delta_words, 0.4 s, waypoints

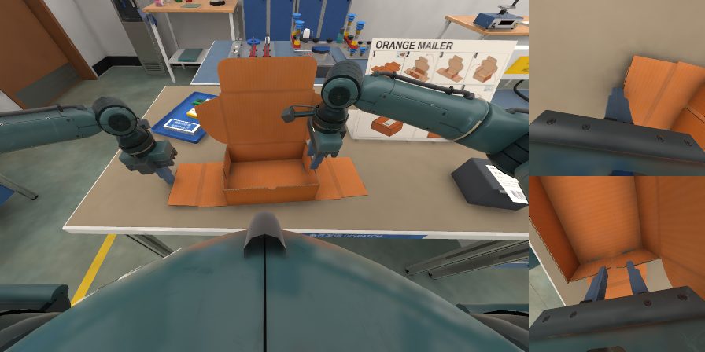R 132 360 343, -2 99 10, -6 -10 99, 34. L -272 418 317, 11 99 1, 99 -11 7, 0. Base. Head 0 52. Camera 1241, 0 79 62, 100 0 0

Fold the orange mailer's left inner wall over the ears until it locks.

R right 1 down 8 near 1 tipnear 1 open 1 L right 9 up 24 away 2 tipaway 2 tipright 19 open 1 B500500500
